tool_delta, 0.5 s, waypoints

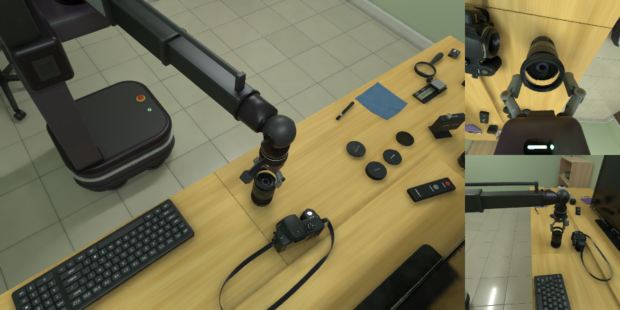R 135 770 461, 0 100 0, -73 0 69, 63. Camera 889, 4 82 57, 100 -5 0

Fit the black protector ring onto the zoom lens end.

R500501519500500502490
